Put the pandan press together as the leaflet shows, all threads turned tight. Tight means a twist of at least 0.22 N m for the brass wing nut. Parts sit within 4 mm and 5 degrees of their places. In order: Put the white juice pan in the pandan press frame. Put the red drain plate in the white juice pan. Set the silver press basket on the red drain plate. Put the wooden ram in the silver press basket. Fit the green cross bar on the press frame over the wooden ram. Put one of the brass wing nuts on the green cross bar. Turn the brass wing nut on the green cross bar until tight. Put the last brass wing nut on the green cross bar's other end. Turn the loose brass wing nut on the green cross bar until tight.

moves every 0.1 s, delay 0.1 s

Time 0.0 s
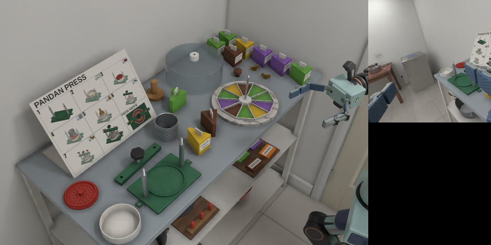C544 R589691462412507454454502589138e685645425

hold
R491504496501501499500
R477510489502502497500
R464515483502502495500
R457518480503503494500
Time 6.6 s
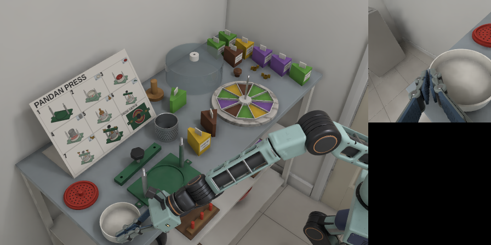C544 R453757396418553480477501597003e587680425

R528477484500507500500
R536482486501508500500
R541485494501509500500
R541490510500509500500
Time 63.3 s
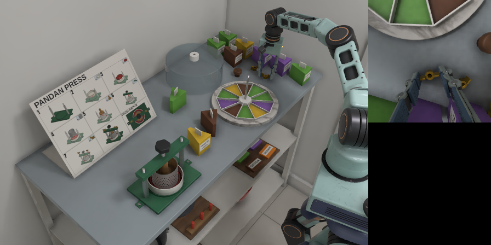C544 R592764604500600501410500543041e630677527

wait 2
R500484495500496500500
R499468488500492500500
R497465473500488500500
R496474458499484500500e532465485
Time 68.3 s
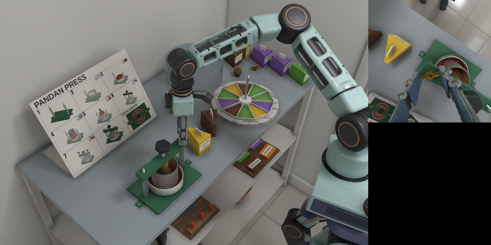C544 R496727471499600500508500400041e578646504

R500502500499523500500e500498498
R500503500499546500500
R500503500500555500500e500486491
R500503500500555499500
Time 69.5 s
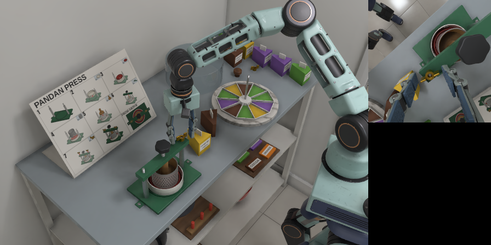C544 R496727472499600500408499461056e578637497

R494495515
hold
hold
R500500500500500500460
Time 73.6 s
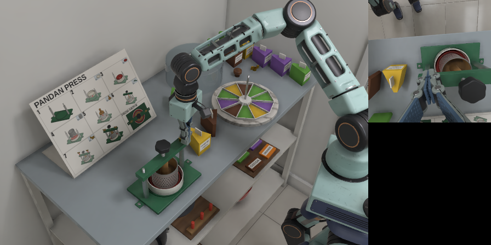C544 R499726464500600501449500414000e578639499

R475500513500494501500
R478500514500493500500
R491501517500493500500
R504500523500494501500
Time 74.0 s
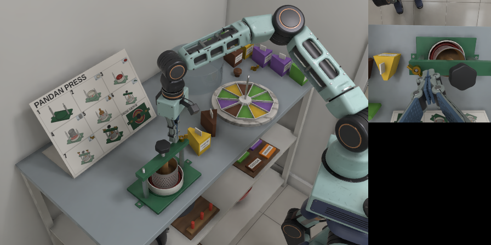C544 R489726467500600500457500410000e571644498

R511500527500494501500e516502514
R513500525501494500500e516502513
R517500512500494500500
R522500499500493500500
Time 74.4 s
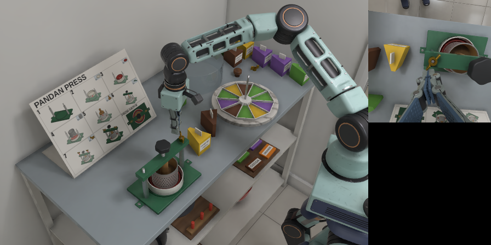C544 R492726478499600500466500406000e576645503

R527500493500493500500
R526500491500494499500
R513499484500494499500e504497500
R500500476500494499500e491501496
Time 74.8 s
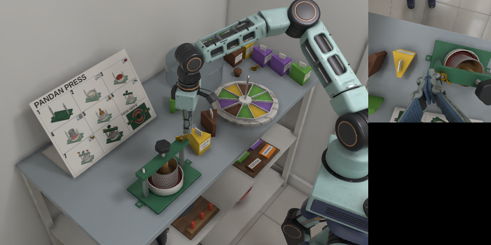C544 R502726476499600500475500403000e585642505

R494500471500493499500e485502493
R492500472500493500500
R485500484500494500500
R477500497499494500500
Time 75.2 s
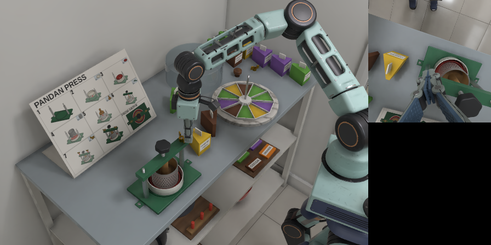C544 R501726465499600501485501401000e580642503

R473501503499494500500
R474501504500493500500
R484500512500493500500e492511501
R495500523500494501500e503508508
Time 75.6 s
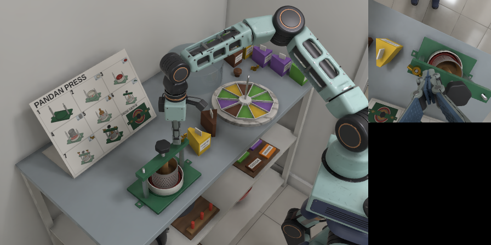C544 R491726465500600500495500400000e571646499

R500500530500494501500e509505510
R502500528501494501500e510504510
R511500518501494500500
R522500507500493500500
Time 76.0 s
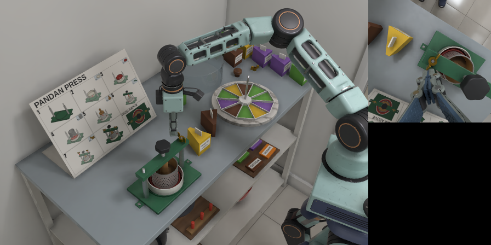C544 R489726476499600500505500400000e574649503

R528500503500493500500
R527500501500494500500
R518500490500494499500
R510500478500494499500
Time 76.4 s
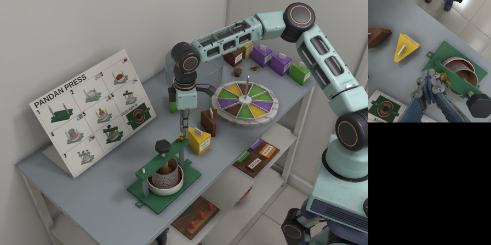C544 R500726478498600500515501401000e583646507

R506500472500494499500e495499496
R504500472500493499500e492501496
R492500480500493500500e486504494
R480500488500494500500
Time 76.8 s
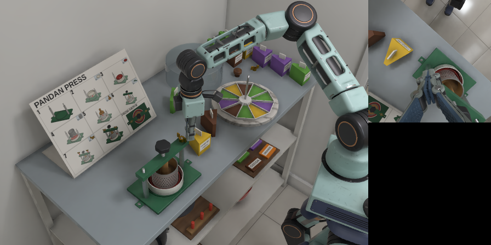C544 R503726467499600501526501403000e580646505

R474501491499494500500
R474501493499493500500
R481500506500493500500
R489498519500494500500
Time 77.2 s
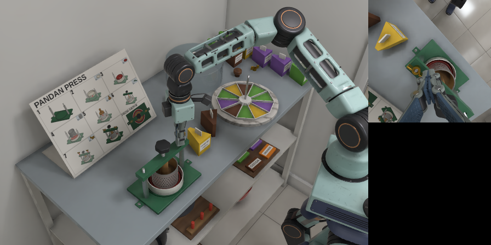C544 R493727463500600500534500406000e573648502

R495491518
R500485509500499501540e505496502
R511486505501500501540e512494506
R519493508501497500540
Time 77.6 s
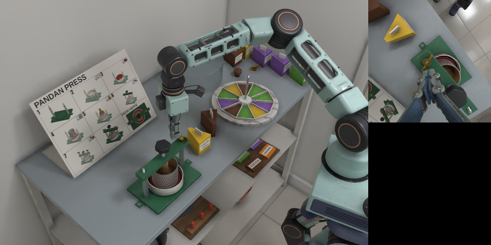C544 R490723469500600500539500408000e573649502

R514498507500480500540
R505499502500461500540e503509507
R500500499500454499536e498514506
R500500499500456499500
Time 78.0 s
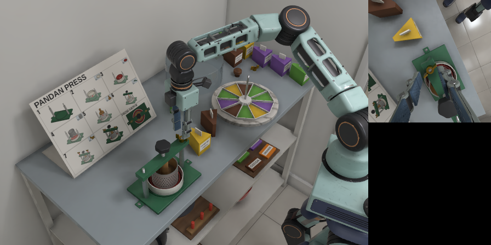C544 R496721471499600500565501424044e578649506

R500500500500472500500
hold
hold
hold
